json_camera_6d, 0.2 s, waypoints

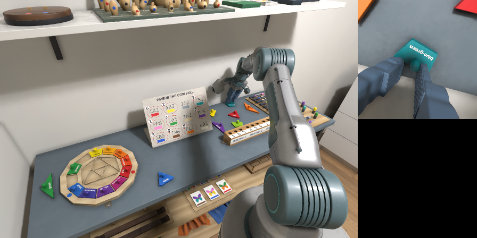R 300 -111 1199, -17 64 75, -88 25 -41, 22. Base. Camera 1467, 1 -80 -59
{"arm": {"position": [0.300, -0.111, 1.199], "rotation": [0.455, 0.722, -0.522, -0.875, 0.253, -0.413], "gripper": 0.022}, "base": [0.000, 0.000, 0.000]}

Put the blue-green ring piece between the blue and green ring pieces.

{"arm": {"position": [0.300, -0.111, 1.200], "rotation": [0.454, 0.722, -0.522, -0.875, 0.253, -0.412], "gripper": 0.009}, "base": [0.000, 0.000, 0.000]}
